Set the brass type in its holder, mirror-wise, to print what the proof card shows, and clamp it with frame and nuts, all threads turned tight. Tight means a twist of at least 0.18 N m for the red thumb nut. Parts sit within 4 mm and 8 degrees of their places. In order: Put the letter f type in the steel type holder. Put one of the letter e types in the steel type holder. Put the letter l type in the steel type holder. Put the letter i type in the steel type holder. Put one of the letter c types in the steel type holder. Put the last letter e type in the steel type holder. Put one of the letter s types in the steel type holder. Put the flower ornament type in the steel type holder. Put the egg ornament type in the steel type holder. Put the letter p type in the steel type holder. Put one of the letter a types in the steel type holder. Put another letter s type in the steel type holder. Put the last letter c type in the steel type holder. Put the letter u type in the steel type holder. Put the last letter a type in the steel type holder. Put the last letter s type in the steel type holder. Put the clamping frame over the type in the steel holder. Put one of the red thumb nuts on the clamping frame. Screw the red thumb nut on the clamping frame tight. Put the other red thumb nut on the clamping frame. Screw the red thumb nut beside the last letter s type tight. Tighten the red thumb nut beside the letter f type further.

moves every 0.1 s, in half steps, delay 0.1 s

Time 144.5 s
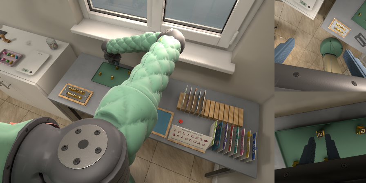C559 R449740461507598519595500468023e528619380 L320594425500600500600500493110e236557332

R500538500e464534502
R498534497e468534500
R501522497e473526501
R503510498
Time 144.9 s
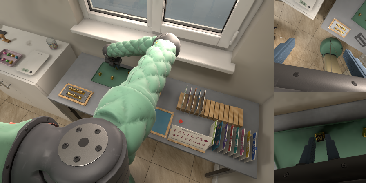C559 R448749461507598518595500468023e524624380 L320594425500600500600500493110e235557332

hold
R501496497500500500477
hold
hold
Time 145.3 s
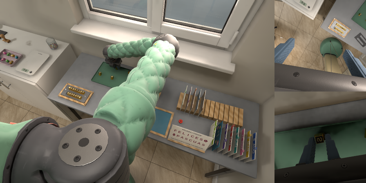C559 R448750461507598519595500468023e523625380 L320594425500600500600500493110e235557332

hold
hold
hold
R502474499
R501448497501498502500
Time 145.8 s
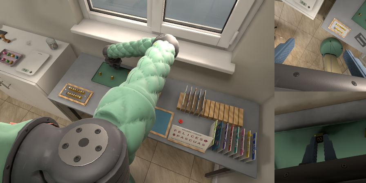C559 R448750461507598519595499468015e523625380 L320594425500600500600500493110e236557332

R501430497501484502500e513466506
R496426493500468500500e512458509
R478432485499450498500e505464509
R457452474499440498500e495480507
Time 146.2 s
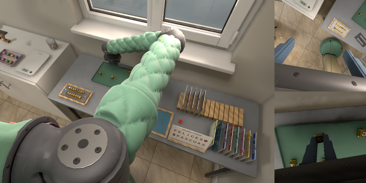C559 R448737461504598520598500480015e529616380 L320594425500600500600500493110e235557332

R445468469500434500500e484486512
R443480465500428500500e479490512
R446488466498428501500e475496512
R446492466498428501500e472500511
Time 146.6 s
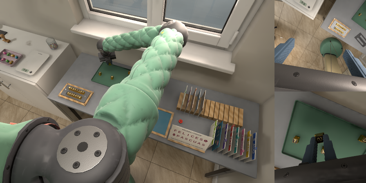C559 R437730455495598519596499528015e529610382 L319594425500600500600500493110e235557332

R448494465500430500500e468502513
R451494466500430500500e469508511
R451496466500428500500e466512510
R453496467501428502500e465512511
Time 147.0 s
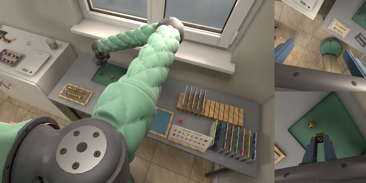C559 R425729448486598514569500573015e526609384 L320594425500600500600500493110e235557332

R456498467500428500500e463510512
R457496469500430500500e460516511
R455496470500430500500e458518510
R457496469500428500500e455522510
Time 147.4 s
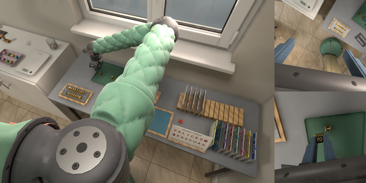C559 R415730442481598505522500597015e521609386 L320594425500600500600500493110e235557332

R459496468500428500500e453520511
R459496468500428500500e450522510
R462498469500428500500e449518511
R461498467498428501500e444520511
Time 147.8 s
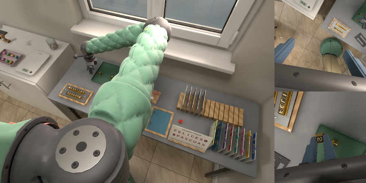C559 R406729436481598494470500595015e514611388 L320594425500600500600500493110e235556332

R462496469500428500500e441520510
R460496470500428500500e439518510
R460496470500428500500e436516509
R460496470500428500500e435518507
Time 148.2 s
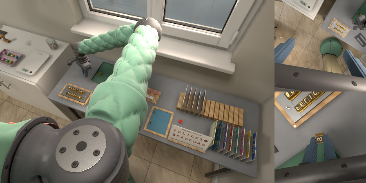C559 R397730430487598485425500566015e504612390 L320594425500600500600500493110e236557332

R462496469500428500500e435512507
R463498471500430500500e432512506
R458496471500428500500e430510506
R458496471500428500500e427510505
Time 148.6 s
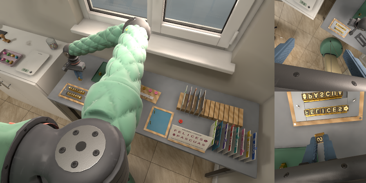C559 R388730424497598480402500519015e493613392 L320594425500600500600500493110e236556332

R457496469500428500500e426510503
R455496470500428500500e425508501
R453500469501428502500e424510500
R452504468501428502500e418510498
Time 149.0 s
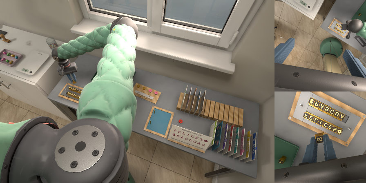C559 R379730418507598481406500467015e480612393 L319594425500600500600500493110e236556332

R449508467500428500500
R446514466500428500500
R452526468500434500500
R457536474500442500500e424530484
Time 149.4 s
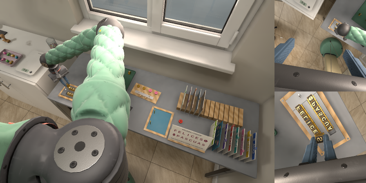C559 R367732411515598487436500423015e466613392 L319594425500600500600500493110e236556332

R471540482500462500500e437532483
R487536489501482502500
R497522495501494502500
hold
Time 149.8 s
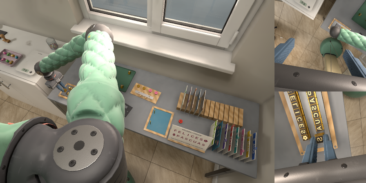C559 R360741407519598492462500408015e455618390 L319594425500600500600500493110e236556332

hold
hold
R499502498
R499508498
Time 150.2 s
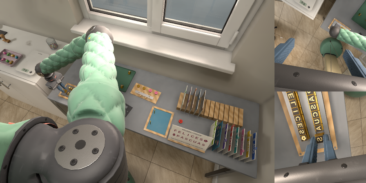C559 R360742407518598492462500407015e455618390 L320594425500600500600500493110e236556332

R501514497
R505516497
R509512495
R510508497
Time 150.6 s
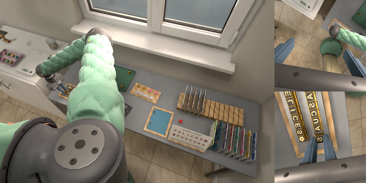C559 R360745407519598492462500407015e454621389 L319594425500600500600500493110e236556332

R505506497
R503506498
R501508497
R501508497
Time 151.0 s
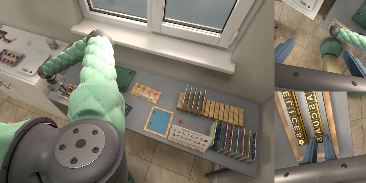C559 R361748407518598492462500407015e454623388 L320594425500600500600500493110e236556332

R501504497
hold
R503498498
hold
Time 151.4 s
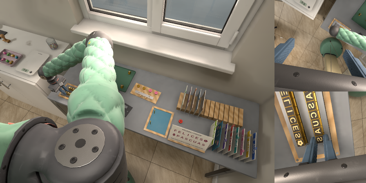C559 R361749407519598493462500407015e454624388 L319594425500600500600500493110e236556332

R502498496500500500510
R501498497500500500508
hold
hold
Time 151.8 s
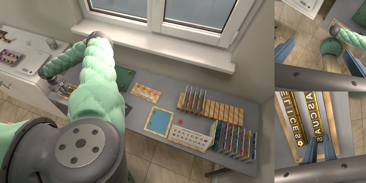C559 R361749407518598492462500407016e454624388 L320594425500600500600500493110e236556332

R503492498500500500540
R503472498500500500540e492488502
R503448498500502500540
R507434496501508502540
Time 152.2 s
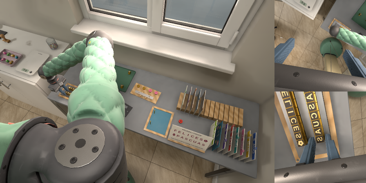C559 R361747407518598492462500407023e454622388 L319594425500600500600500493110e236556332

R518436492501516502540
R549446486502528503540e555472515
R581462477502540503540e581476513
R606478472505554504532e608486508
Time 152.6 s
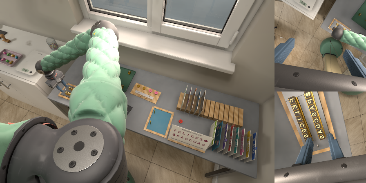C559 R366735405516598491451500413044e464613392 L320594425500600500600500493110e236556332

R620488464505566504500e628496498
R623494465506572506500e635500490
R621498466506574506500e632502482
R616498466506572503500
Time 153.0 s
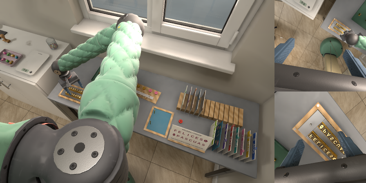C559 R390732399508599490417500444076e492609393 L320594425500600500600500493110e236556332

R617498468507576501500
R617498468507574501500
R620500468507574501500e621506454
R623498469509572500500
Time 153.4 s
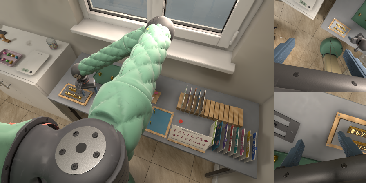C559 R415732393501600493400500495076e521609386 L320594425500600500600500493110e236557332

R629498468508568498500
R625502468505558497500
R609506470503546498500
R583510476503530498500e560502456
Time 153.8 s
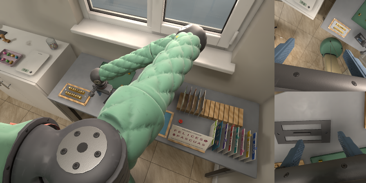C559 R441732386499600499410500543076e548610372 L320594425500600500600500493110e236557332

R556510484502514499500
R528508493
R510502497499500498500
R502498499
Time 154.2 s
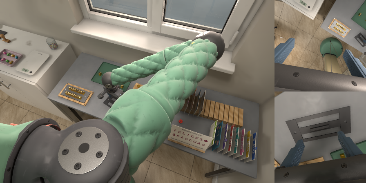C559 R454735383499600500417499556076e558610364 L320594425500600500600500493110e235557332

hold
hold
hold
R501522495
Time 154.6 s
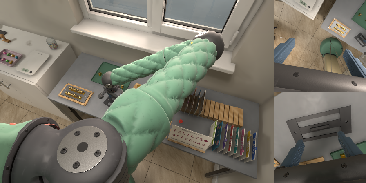C559 R454735383500600500417500556076e558610364 L320594425500600500600500493110e236557332

R501548495
R501566495500502500500
R501570497
R500558496
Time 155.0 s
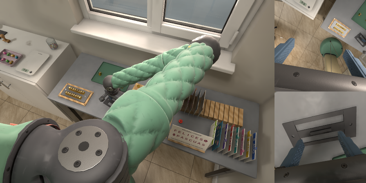C559 R455744383500600500417501556076e556616364 L320594425500600500600500493110e236557332

R501542497
R502520496
hold
hold
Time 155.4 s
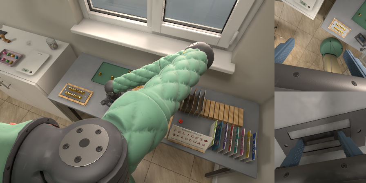C559 R454753382500600500417500556076e553622364 L320594425500600500600500493110e236557332

R502498499500500500460
R502498499500500500460
R502498499500500500460
R501498497500500500460
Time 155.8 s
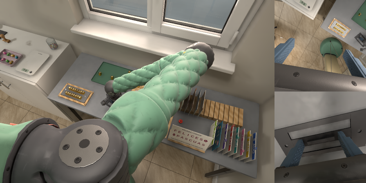C559 R454753382500600500417500556075e553622364 L320594425500600500600500493110e236557332

R501498497501500502490
R501498497501500502490
R502498499500500500490
hold
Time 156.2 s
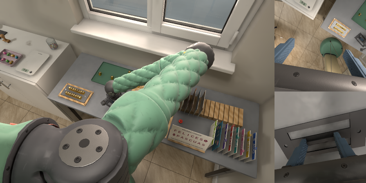C559 R454753382500600500417500556059e554622364 L320594425500600500600500493110e236557332

hold
R501498497
Re491498508
hold
hold
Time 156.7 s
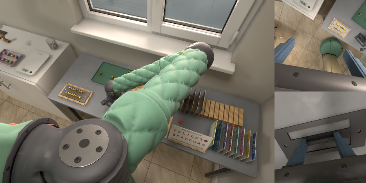C559 R454754382500600500417500556059e553622364 L320594425500600500600500493110e236557332

hold
R501474497
R501448497
R497430499
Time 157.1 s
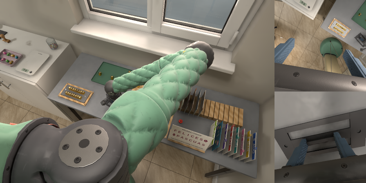C559 R454752382500600500417500556059e554621364 L320594425500600500600500493110e236557332

R489430501500498500500
R462440510500496500500e473474529
R430454519500494500500e442486547
R402472530500492500500e414502558
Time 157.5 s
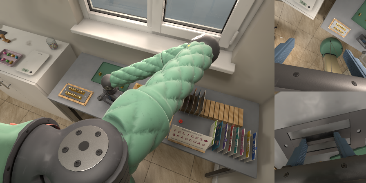C559 R451738383500600500417500555059e554613366 L320594425500600500600500493110e235557332

R385484536500490500500e397510561
R372492538500490500500e382518560
R376496536501490502500e382520551
R375496535501490502500
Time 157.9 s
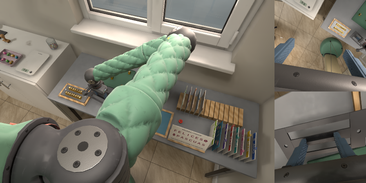C559 R427735391501600499413501549059e534614378 L319594426500600500600500493110e236557332

R375494535503488501500
R376498536503488501500
R377500538501490502500e374524526
R388510534500492500500e379526518
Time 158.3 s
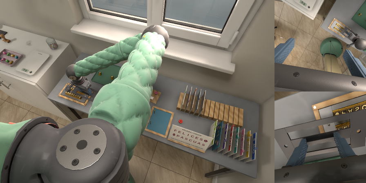C559 R400735399500600500409500542059e510619387 L320594425500600500600500493110e236556332

R401520529e394530508
R432528518501498502500
R465530511
R489520501501498502500
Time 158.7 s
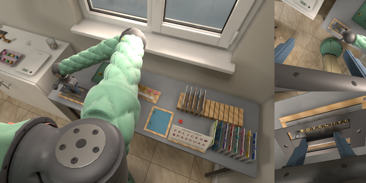C559 R378739406501600499408501538059e489623389 L319594425500600500600500493110e236556332

R501504497
hold
hold
R502502499
